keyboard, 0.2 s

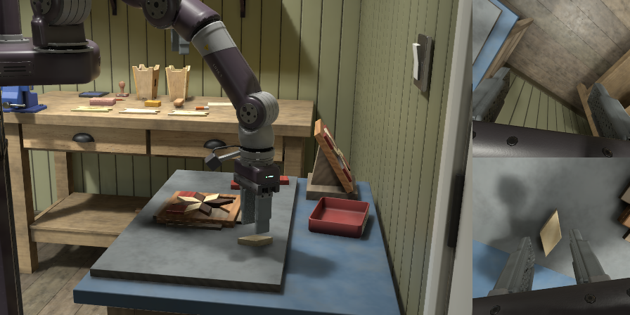R 43 423 1047, 0 100 0, -48 0 88, 43. L -166 145 1720, 0 100 0, -32 -1 95, 94. Base. Camera 488, 0 27 96, 100 -1 0

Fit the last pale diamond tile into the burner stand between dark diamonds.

R> f13 s1 x8
